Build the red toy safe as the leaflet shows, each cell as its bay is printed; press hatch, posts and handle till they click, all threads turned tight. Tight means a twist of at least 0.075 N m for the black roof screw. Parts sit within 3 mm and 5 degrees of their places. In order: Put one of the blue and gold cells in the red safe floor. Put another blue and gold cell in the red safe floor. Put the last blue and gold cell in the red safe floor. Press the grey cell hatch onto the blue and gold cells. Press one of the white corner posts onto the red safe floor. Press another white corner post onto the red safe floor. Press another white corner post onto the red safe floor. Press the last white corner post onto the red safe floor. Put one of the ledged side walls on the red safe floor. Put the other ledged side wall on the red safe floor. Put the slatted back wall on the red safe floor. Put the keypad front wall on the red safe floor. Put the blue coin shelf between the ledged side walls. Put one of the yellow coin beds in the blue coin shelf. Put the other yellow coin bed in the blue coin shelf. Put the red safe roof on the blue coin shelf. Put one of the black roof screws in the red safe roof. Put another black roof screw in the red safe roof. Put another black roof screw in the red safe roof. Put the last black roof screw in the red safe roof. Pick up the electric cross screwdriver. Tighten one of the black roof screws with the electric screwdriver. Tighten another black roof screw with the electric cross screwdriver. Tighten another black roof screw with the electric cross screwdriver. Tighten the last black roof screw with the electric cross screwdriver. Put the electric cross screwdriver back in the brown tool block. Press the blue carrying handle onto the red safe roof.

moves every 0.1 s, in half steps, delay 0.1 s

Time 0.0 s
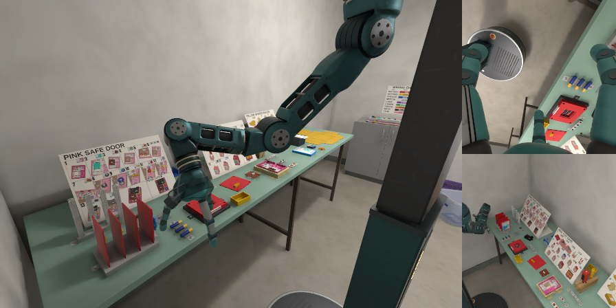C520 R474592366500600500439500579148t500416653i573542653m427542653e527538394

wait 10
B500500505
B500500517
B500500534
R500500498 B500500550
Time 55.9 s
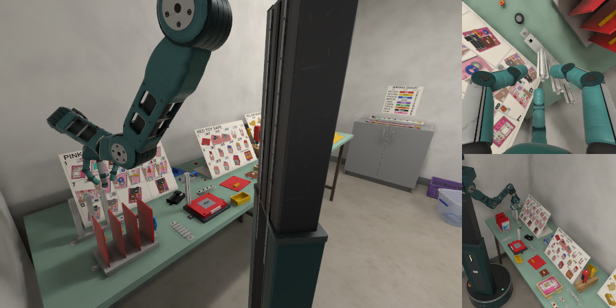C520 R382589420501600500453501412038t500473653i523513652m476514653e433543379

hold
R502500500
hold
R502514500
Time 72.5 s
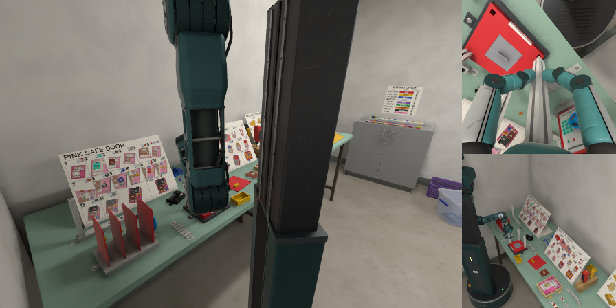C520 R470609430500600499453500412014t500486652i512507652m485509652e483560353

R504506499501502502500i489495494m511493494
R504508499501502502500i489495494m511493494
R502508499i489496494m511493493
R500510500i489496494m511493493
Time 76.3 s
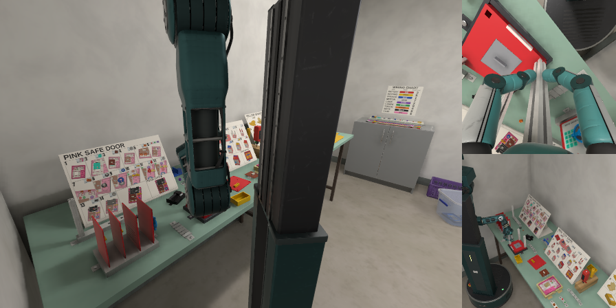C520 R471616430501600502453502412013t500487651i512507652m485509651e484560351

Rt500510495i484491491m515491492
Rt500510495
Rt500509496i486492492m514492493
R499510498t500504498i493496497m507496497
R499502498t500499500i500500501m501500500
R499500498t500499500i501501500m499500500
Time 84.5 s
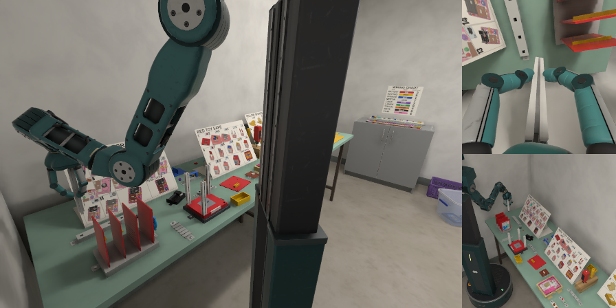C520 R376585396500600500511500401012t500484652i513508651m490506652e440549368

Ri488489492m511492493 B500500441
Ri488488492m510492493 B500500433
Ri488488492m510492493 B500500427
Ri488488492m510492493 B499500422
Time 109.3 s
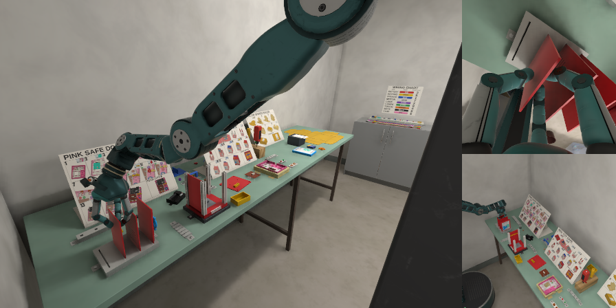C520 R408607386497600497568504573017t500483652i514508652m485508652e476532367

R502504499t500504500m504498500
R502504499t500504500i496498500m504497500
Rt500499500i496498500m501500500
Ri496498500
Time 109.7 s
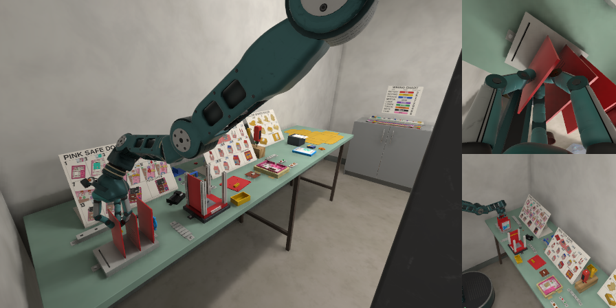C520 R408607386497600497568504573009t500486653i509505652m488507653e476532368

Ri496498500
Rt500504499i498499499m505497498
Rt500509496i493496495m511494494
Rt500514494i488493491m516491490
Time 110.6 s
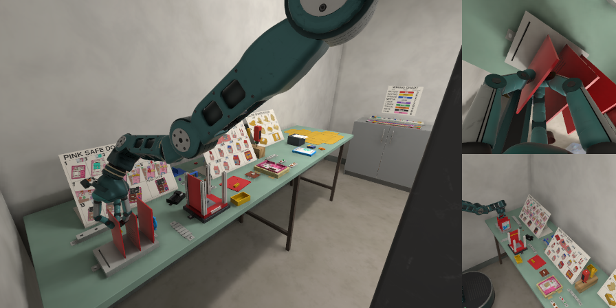C520 R408607386497600497568504573001t500486652i501501649m490506653e476532368

R500458502
R497436503500496502500
R491412512499486506500
R482392522500474508500
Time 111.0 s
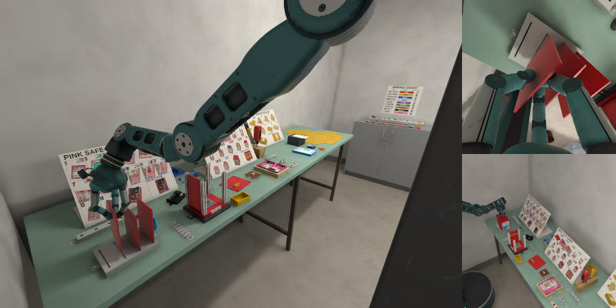C520 R408599387497600497567504574001t500486652i501501649m491505652e478534367

R477382536502460511500
R475380545503450513500
R482396557509442513500
R492420566516438512500
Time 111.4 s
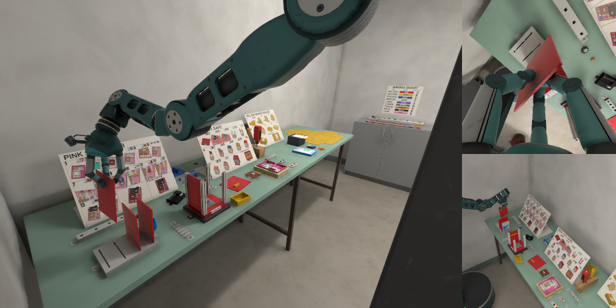C520 R403572395488599497540508591001t500486652i501501649m491505652e472523374

R507450574524434512500
R519476581530430512500
R533502591536424511500
R542518597541418508500
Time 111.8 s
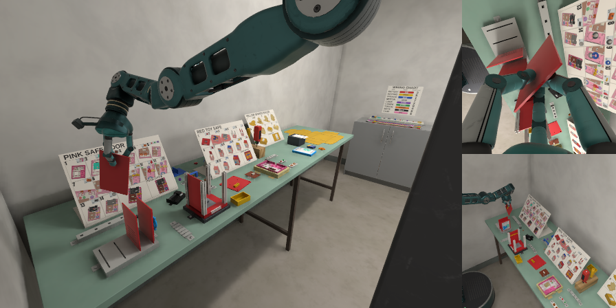C520 R404563411478597507492491599001t500486652i501501649m491505652e467506383

R553524595541414502500
R560518591540414495500
R567506587534412488500
R577496583529410480500
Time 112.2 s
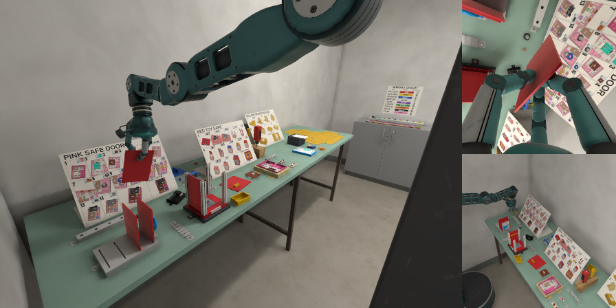C520 R416568432469593518437466570001t500486652i501501649m491505652e470503388

R585480581520410476500
R595472575513410472500
R605460569505412470500
R613462559501416469500
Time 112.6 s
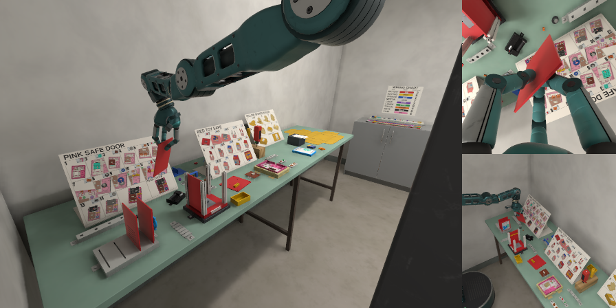C520 R434563448475596510404474511000t500486652i501501649m491505652e475501394

R620466548499418471500
R625476537500422475500
R628488523501428480500
R625498512502434484500
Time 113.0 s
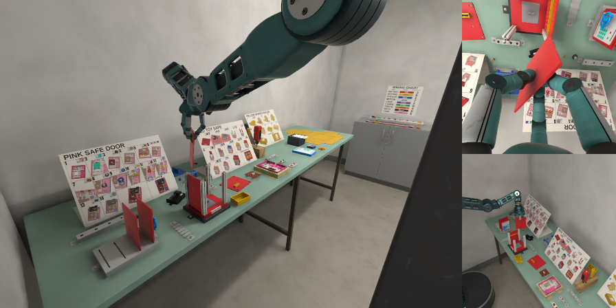C520 R460557457491600500411492456000t500486652i501501649m491505652e485511397

R605506507503448488500
R575512504502464492500
R537516501501480496500
R511518498
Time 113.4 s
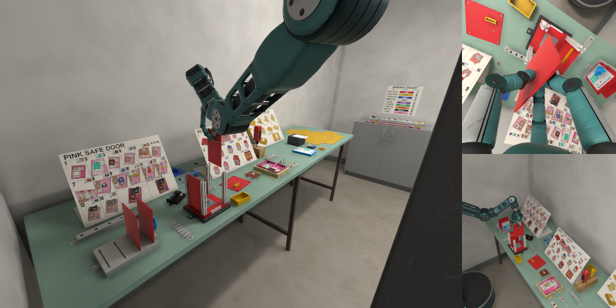C520 R480558459499600499430499429000t500486652i501501649m491505652e497526394

hold
R498504500
hold
hold
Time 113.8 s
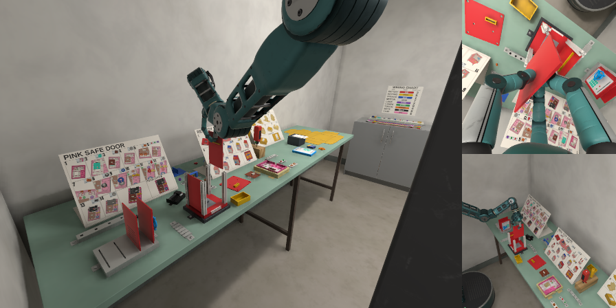C520 R481560459499600499431499428001t500486652i501501649m491505652e498528393

R500502498504492499500
R500504498506484499500
R499508498506486501500
R499508498504492501500
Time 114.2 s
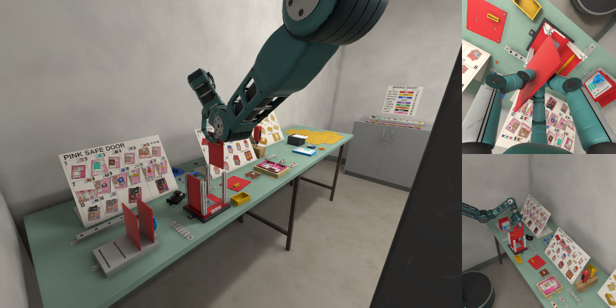C520 R481561459499600502436501423001t500486652i501501649m491505652e499530391

R500512498500496500500
R500512500500498500500
R501516502
R500518500
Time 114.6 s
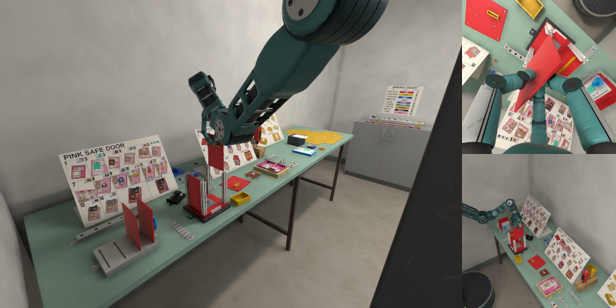C520 R481563459499600503438502421001t500486652i501501649m491505652e500532390

R500512498
hold
R500500500
hold
R500504500
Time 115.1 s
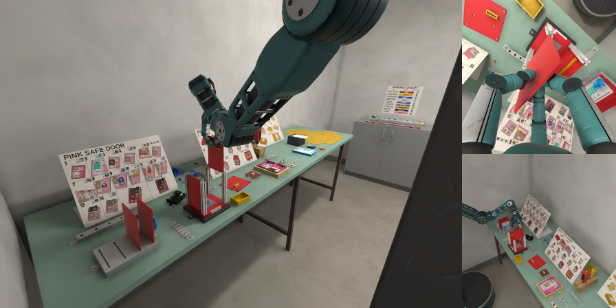C520 R481566458499600503438502421001t500486652i501501649m491505652e500533389

R500522500
R500542500500498502500
R500558500
R500568500
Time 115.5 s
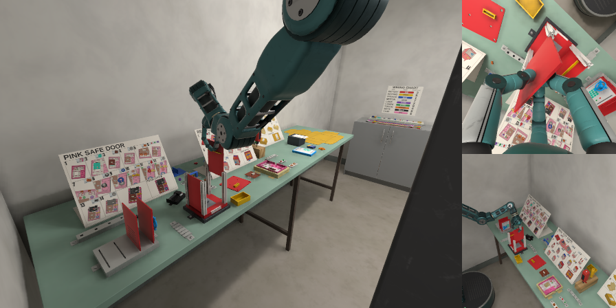C520 R481571459498600503439501421001t500486652i501501649m491505652e501534388

R500574500
R498574500500500500500
R500574500
R500572500
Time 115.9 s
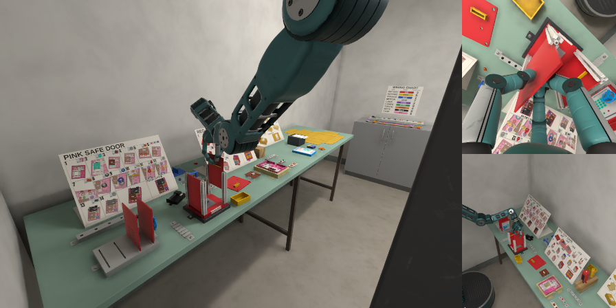C520 R480587459498600502439501421000t500486652i501501649m491505652e502537386

R500560500i490495493
R500544500
R500530500
R500522500t500509496i492496495m512493493
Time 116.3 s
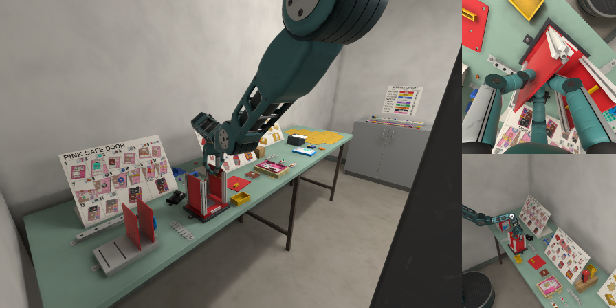C520 R481599459498600502439501421000t500486652i501501649m491505652e502537385

Rt500503499i497499499m504498498
Rt500499500i501500500m499500500
Rt500499500i501501500m499501500
Rt500498500i502501500m499501500
R500500500t500498499i503501500m499501499
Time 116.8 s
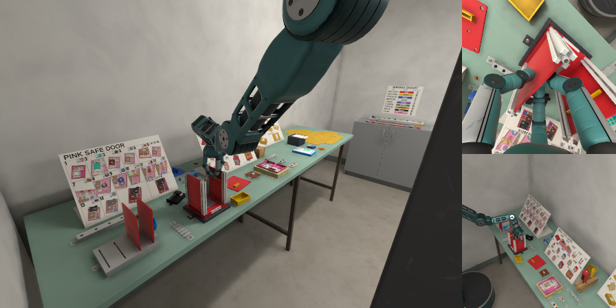C520 R480601459498600502439501421004t500484653i502501649m489506653e502537386

Rt500496499i507504501m496503499
Rt500496499i513507502
Rt500498500i512507503
Rt500501501i508504503
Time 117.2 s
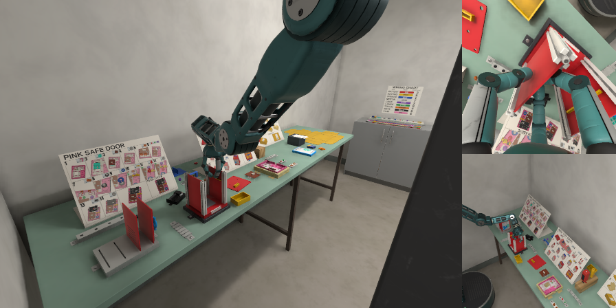C520 R480601459498600502439501421016t500480652i510506650m485508652e502537386

R500496500
R500482500t500502500i502501502
R498466500
R496454499500504500500
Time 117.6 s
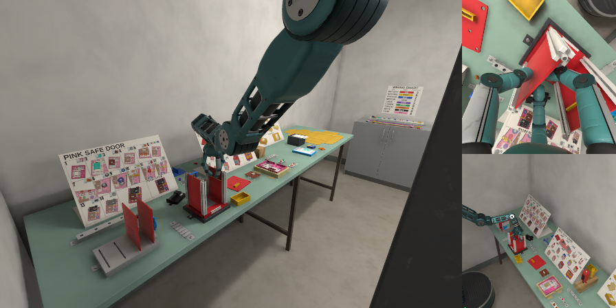C520 R480598459498600502439501421020t500481653i516509653m484509652e502537385

R489452495500510500500t500498500i502501500m498501500
R465456485501532502500
R437464472502556507500
R415472461502578509500
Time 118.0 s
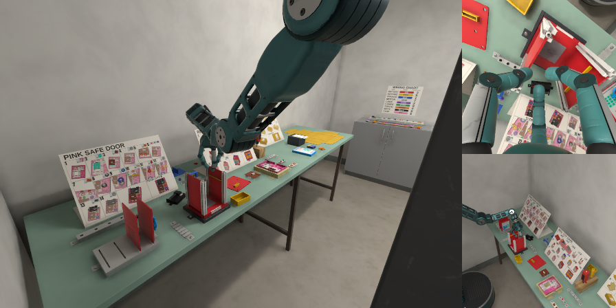C520 R475589456497600504427500432023t500480652i517510653m483510652e500536386

R404478456500590510500
R402488453499594512500
R407496452500594516500
R416508448500594518500
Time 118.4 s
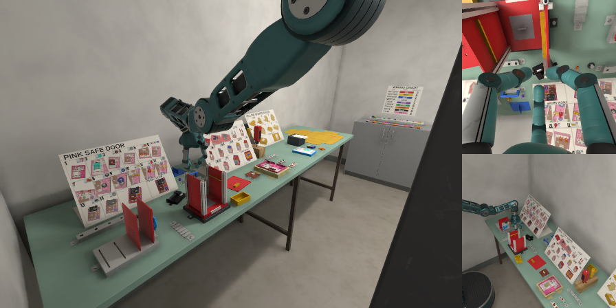C520 R456585447492599509401493489024t500480652i518510653m483510652e486523389

R421518444499594522500
R428524439496594524500
R436526435493594521500
R441522432486596517500
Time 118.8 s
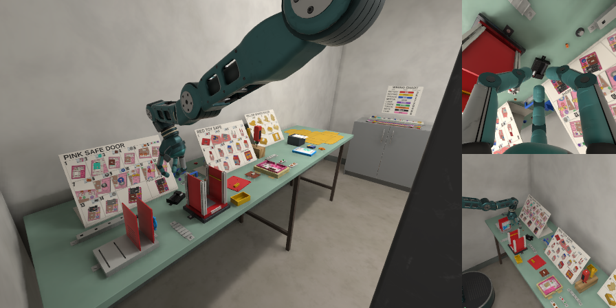C520 R439589435486598516419479554024t500480652i518510653m483510652e478514389

R443516428480594514500
R448508426479594509500
R451504422478596505500
R454500421479596503500
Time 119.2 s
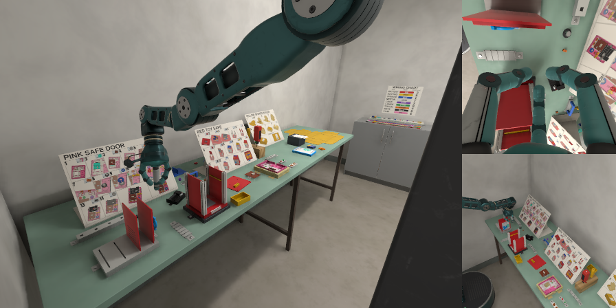C520 R428592419490599513473485595024t500480652i518510653m483510652e476517386

R454498421481594502500
R456500419482594498500
R457504422484590498500
R466506436488574497500
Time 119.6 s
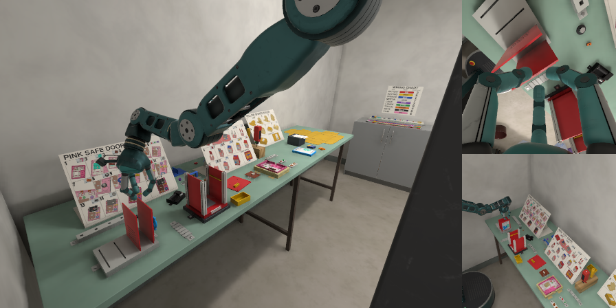C520 R419591402498600504540497592024t500480652i518510653m483510652e479528376

R475506453492556498500
R486502474496532499500
hold
hold
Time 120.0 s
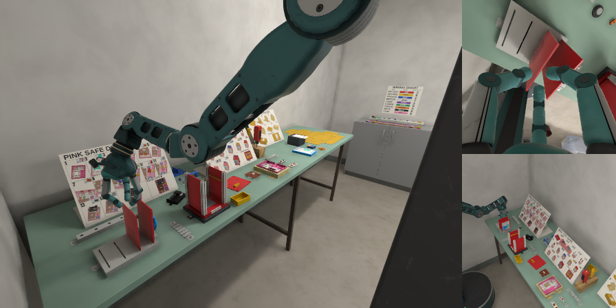C520 R415592394500600500568500573024t500480652i518510653m483510652e481535369

hold
hold
hold
R505520505499500504500
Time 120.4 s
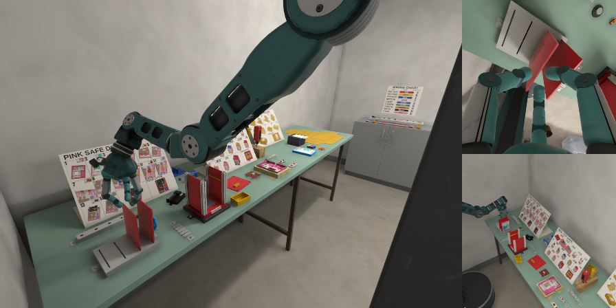C520 R415592394500600500568500573024t500480652i518510653m483510652e481535369

R510538509497500505500
R509552506
R503554503t500503500i497498500m502499500
R500548500500500502500t500505500i495497500m504498500
